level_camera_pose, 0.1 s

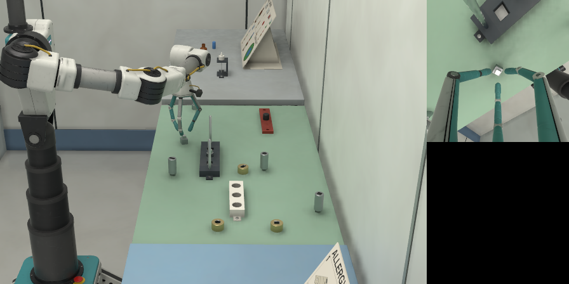R -115 1054 2246, 0 100 0, -94 0 -34, 37, tips 0 -25 199, 22 13 200, -21 13 199. Base. Camera 1109, 0 44 90, 100 0 0
R471763812500600500406500466037t500500500i500500500m500500500 B500500500

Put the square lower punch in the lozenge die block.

R472765811500600500406500466037
